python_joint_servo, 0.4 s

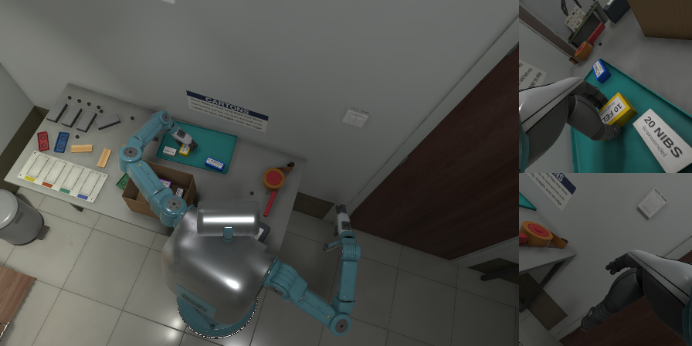R joints 3 58 27 133 72 -66 4, 460 -329 192, 31 14 -94, 85 39 34, 96, tips 15 -12 123, 21 106 124, 4 106 126. L joints 83 76 -90 70 133 -69 -101, 464 477 30, 7 -1 -100, -20 98 -2, 40, tips 15 -19 124, 21 -74 125, 4 -74 125. Torso joints 228. Base. Camera -189 -176 1758, 38 14 -91, 51 -86 8
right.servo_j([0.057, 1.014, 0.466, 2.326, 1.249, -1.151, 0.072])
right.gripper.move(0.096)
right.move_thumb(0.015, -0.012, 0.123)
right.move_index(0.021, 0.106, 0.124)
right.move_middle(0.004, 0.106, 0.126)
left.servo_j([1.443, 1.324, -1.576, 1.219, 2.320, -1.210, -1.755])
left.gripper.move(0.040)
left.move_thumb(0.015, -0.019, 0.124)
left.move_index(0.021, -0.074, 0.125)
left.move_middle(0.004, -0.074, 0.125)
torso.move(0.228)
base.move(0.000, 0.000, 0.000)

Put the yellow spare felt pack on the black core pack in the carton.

right.move_thumb(0.015, -0.013, 0.124)
right.move_index(0.021, 0.105, 0.124)
right.move_middle(0.004, 0.106, 0.125)
left.servo_j([1.568, 1.443, -1.482, 1.399, 2.233, -1.332, -1.555])
left.gripper.move(0.025)
left.move_thumb(0.016, -0.031, 0.122)
left.move_index(0.021, -0.066, 0.124)
left.move_middle(0.004, -0.069, 0.124)
